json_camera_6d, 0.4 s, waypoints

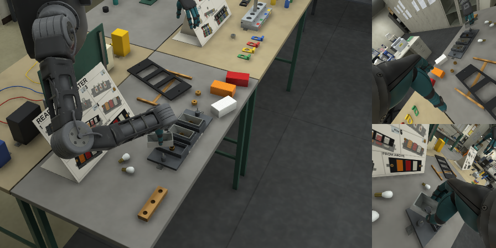R -102 50 1679, 0 74 67, -11 -66 74, 43, tips 15 15 124, 24 73 125, 7 73 125, -10 43 55. L -3 -478 1997, 0 74 67, -57 -55 61, 96, tips 15 12 123, 21 -106 124, 4 -106 125, -13 -107 122. Base. Camera 1280, 0 -74 -67
{"right": {"position": [-0.102, 0.050, 1.679], "rotation": [-0.994, 0.074, -0.086, -0.114, -0.665, 0.738], "gripper": 0.043, "thumb": [0.015, 0.015, 0.124], "index": [0.024, 0.073, 0.125], "middle": [0.007, 0.073, 0.125], "ring": [-0.010, 0.043, 0.055]}, "left": {"position": [-0.003, -0.478, 1.997], "rotation": [-0.819, 0.388, -0.423, -0.574, -0.547, 0.609], "gripper": 0.096, "thumb": [0.015, 0.012, 0.123], "index": [0.021, -0.106, 0.124], "middle": [0.004, -0.106, 0.125], "ring": [-0.013, -0.107, 0.122]}, "base": [0.000, 0.000, 0.000]}

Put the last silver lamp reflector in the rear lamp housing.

{"right": {"position": [-0.060, 0.034, 1.709], "rotation": [-0.942, -0.225, 0.248, 0.335, -0.630, 0.700], "gripper": 0.028, "thumb": [0.017, 0.036, 0.120], "index": [0.023, 0.063, 0.123], "middle": [0.006, 0.063, 0.122], "ring": [-0.010, 0.043, 0.055]}, "left": {"position": [-0.003, -0.478, 1.998], "rotation": [-0.819, 0.388, -0.423, -0.574, -0.547, 0.609], "gripper": 0.096, "thumb": [0.015, 0.012, 0.123], "index": [0.021, -0.106, 0.124], "middle": [0.004, -0.106, 0.125], "ring": [-0.013, -0.107, 0.122]}, "base": [0.000, 0.000, 0.000]}
